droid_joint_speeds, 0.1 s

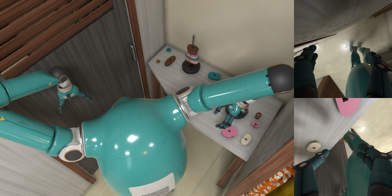R joints 54 145 -119 129 -32 48 -41, 22 -423 114, 6 55 -83, -95 30 13, 70, tips 0 -44 145, 12 44 146, -12 43 147. L joints -6 140 33 137 -53 66 -29, 266 245 277, 6 8 -100, 6 -100 -8, 126, tips 0 75 145, 12 -74 147, -12 -74 147. Torso joints 485. Base. Camera -394 -12 1113, 56 -8 -82, -30 -95 -10

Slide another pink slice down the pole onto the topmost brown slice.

[-0.14, -0.30, -0.27, -0.35, 0.29, 0.10, -0.77, 0.44, 0.000, 0.000, 0.000, 0.000, 0.000, 0.000, 0.000, 0.000, 0.000, -0.07, 0.04, 0.00, -0.01, 0.00, -0.04, -0.01, 0.00, 0.000, 0.000, 0.000, 0.000, 0.000, 0.000, 0.000, 0.000, 0.000, 0.007, 0.000, 0.000, 0.00]
